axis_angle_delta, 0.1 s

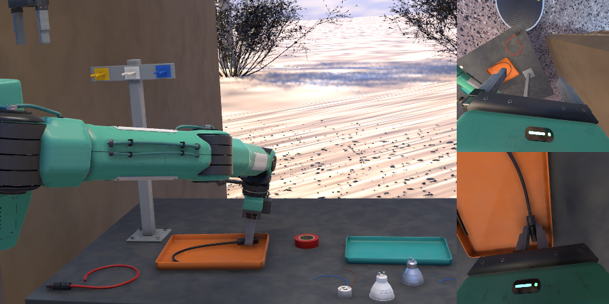R 758 -46 21, -11 12 -99, 74 67 0, 15. L 361 224 561, 0 0 -100, 0 100 0, 110. Camera -316 -1181 574, 65 73 -20, 73 -68 -6

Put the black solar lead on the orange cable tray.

right position: 0.1 0.0 -0.1; rotation: -0.97 0.24 0.04 0.1; gripper: 2.5
left position: 0.0 0.0 0.0; rotation: 0.78 -0.62 -0.07 0.1
